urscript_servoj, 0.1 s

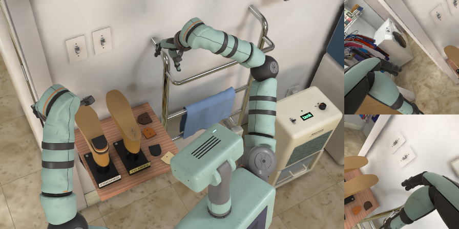R joints 129 78 -71 91 135 -117 83, 505 -244 544, 0 -1 -100, 100 0 0, 81, tips 13 -10 103, 18 89 104, 3 90 105. L joints 150 65 -85 67 148 -127 81, 490 217 650, 0 -1 -100, -100 0 0, 81, tips 13 10 103, 18 -89 104, 3 -90 105. Torso joints 204. Base. Camera -167 503 1559, 40 -46 -79, -73 -69 4
servoj([2.2540, 1.3610, -1.2357, 1.5912, 2.3601, -2.0492, 1.4432]) # right
rq_move(0) # right
set_thumb([0.013, -0.010, 0.103]) # right
set_index([0.018, 0.089, 0.104]) # right
set_middle([0.003, 0.090, 0.105]) # right
servoj([2.6195, 1.1272, -1.4810, 1.1689, 2.5797, -2.2081, 1.4052]) # left
rq_move(0) # left
set_thumb([0.013, 0.010, 0.103]) # left
set_index([0.018, -0.089, 0.104]) # left
set_middle([0.003, -0.090, 0.105]) # left
set_torso([0.204])
set_base([0.000, 0.000, 0.0000])

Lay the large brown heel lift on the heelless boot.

servoj([2.2548, 1.3565, -1.2367, 1.5887, 2.3590, -2.0495, 1.4448]) # right
servoj([2.6168, 1.1298, -1.4800, 1.1687, 2.5777, -2.2066, 1.4016]) # left
set_base([0.000, 0.000, 0.0005])
